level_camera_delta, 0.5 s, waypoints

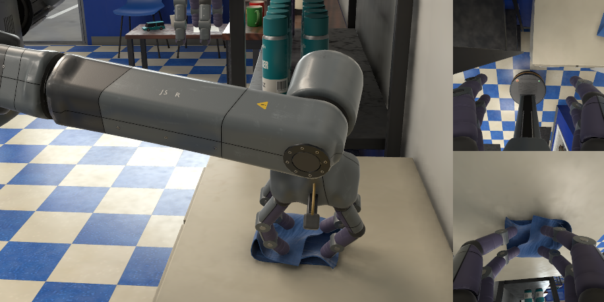R 102 436 759, 0 91 42, -99 -6 12, 42, tips 22 -29 175, 22 32 176, -22 27 175, -22 -28 175. L -55 214 1171, 0 100 0, -12 0 -99, 151, tips 22 88 176, 22 -88 176, -22 -88 176, -22 88 176. Camera 479, -1 37 93, 100 3 0

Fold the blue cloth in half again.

R502497499500500499472t500511499i500484497m500486498r500513498 L501500499500500500500
